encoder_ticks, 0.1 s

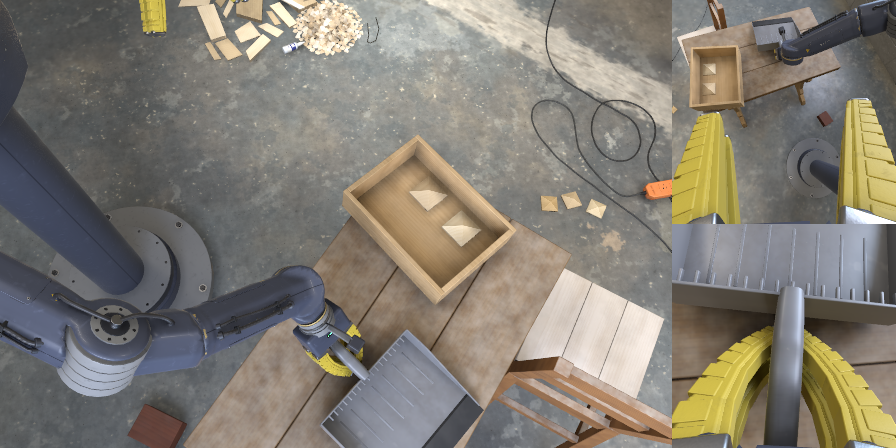R joints 75 13 -122 63 -149 64 90, 769 -168 741, 52 -25 -82, -44 -90 0, 0. L joints 82 49 -42 143 -127 110 24, 436 148 1259, 48 -48 -73, -57 -81 15, 110. Camera 774 -370 1926, -9 38 -92, 96 29 2
2903,2192,660,2765,351,2774,3073,0,2981,2603,1570,3679,602,3301,2325,110

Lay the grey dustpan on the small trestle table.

2901,2191,666,2754,374,2769,3052,40,2981,2602,1570,3679,602,3301,2326,110
